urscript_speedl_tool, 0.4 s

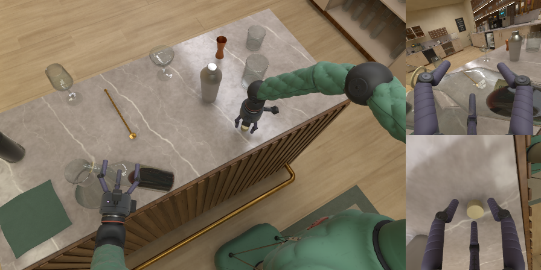R 215 1021 525, 0 100 0, 60 0 -80, 63. L -221 822 274, 1 0 100, 98 -21 -1, 93. Camera 1047, 3 91 42, 100 -4 0

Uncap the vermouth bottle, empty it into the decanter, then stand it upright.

speedl(in_tool([-0.002, 0.000, -0.001, 0.00, 0.00, 0.00]), a=5) # right
rq_move(97) # right
speedl(in_tool([0.000, 0.000, 0.000, 0.00, 0.00, 0.00]), a=5) # left
rq_move(46) # left
